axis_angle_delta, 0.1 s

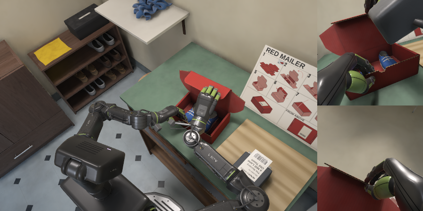R 582 -27 218, 91 26 -33, 34 0 94, 1, tips 15 40 123, 22 54 124, 5 57 124, -13 57 122, -27 57 109. L 468 38 63, 30 -45 -84, -94 0 -34, 0, tips 17 -46 121, 25 -58 125, 5 -56 124, -12 -55 121, -28 -56 109. Base. Camera 37 -400 1025, 36 49 -79, 65 -74 -17

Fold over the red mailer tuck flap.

right position: 0.1 0.1 -1.4; rotation: 0.11 0.99 0.00 2.0; gripper: 0.0; thumb: 0.2 0.2 -0.2; index: 0.0 0.5 0.1; middle: 0.0 0.2 0.0; ring: 0.0 0.1 0.0; little: 0.0 0.4 0.0
left position: -0.1 -0.1 -0.5; rotation: 0.17 0.98 0.06 0.5; thumb: -0.2 -2.0 -1.0; index: -0.5 1.4 -0.6; middle: 0.0 0.9 -0.5; ring: 0.1 0.4 -0.2; little: 0.0 0.1 0.0
base: 0.0 0.0 0.0
